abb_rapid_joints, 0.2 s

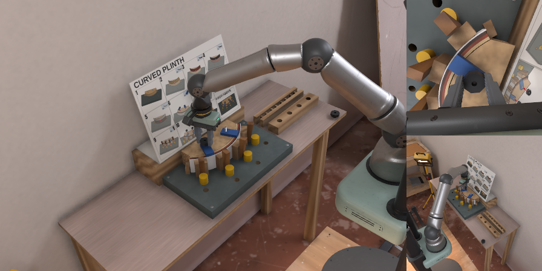R joints -35 42 2 71 -2 67 108, 549 369 980, 0 0 -100, 95 32 0, 32. Torso joints 506. Base. Camera -337 1166 1958, 58 -52 -63, -71 -70 -7
MoveAbsJ [-34.6,42.3,2.2,71.2,-1.6,66.8,108.2], vmax, fine, tool0;
g_MoveTo 32.3;
Set_torso [506.2];
Set_base [0.0,0.0,0.0];

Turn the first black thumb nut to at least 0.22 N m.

MoveAbsJ [-38.3,41.9,-4.3,72.2,3.4,65.7,133.0], vmax, fine, tool0;
g_MoveTo 22.5;
Set_base [0.0,0.1,0.0];
